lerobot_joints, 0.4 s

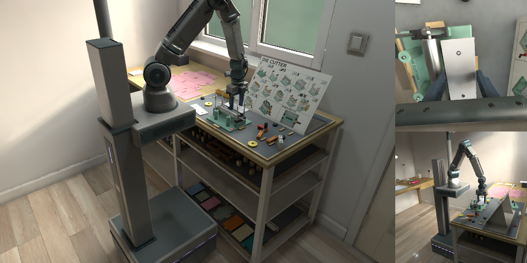R joints 30 36 18 126 -29 23 -78, 449 -98 93, 0 0 -100, 100 0 0, 57. Torso joints 587. Base. Camera -501 -1021 738, 51 68 -52, 79 -61 -2
{"j1.pos": 29.8, "j2.pos": 35.5, "j3.pos": 18.4, "j4.pos": 125.6, "j5.pos": -28.8, "j6.pos": 23.0, "j7.pos": -77.9, "grip.pos": 52, "t1.pos": 587.2, "forward.pos": 0.0, "left.pos": 0.0, "turn_left.pos": 0.0}

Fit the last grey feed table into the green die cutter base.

{"j1.pos": 31.0, "j2.pos": 33.9, "j3.pos": 19.8, "j4.pos": 125.8, "j5.pos": -27.9, "j6.pos": 24.5, "j7.pos": -78.7, "grip.pos": 52, "t1.pos": 587.4, "forward.pos": 0.0, "left.pos": 0.0, "turn_left.pos": 0.0}
